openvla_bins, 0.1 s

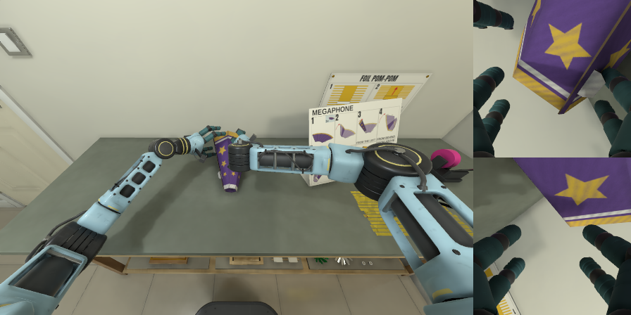R 46 -61 629, 16 -27 95, -79 -61 -4, 57, tips 19 -36 131, 19 36 131, -19 37 131, -19 -37 131. L -86 -67 660, 70 -18 69, -38 72 58, 90, tips 18 53 131, 19 -53 131, -19 -53 131, -19 53 131. Base. Head 0 43. Camera 523, 0 -73 -68

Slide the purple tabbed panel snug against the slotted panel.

129 127 127 128 128 128 129 128 128 128 128 128 128 128 128 128 128 128 128 129 128 128 127 131 125 205 128 128 128 128 128 128 128 128 128 128 128 128 128 128 128 128 128
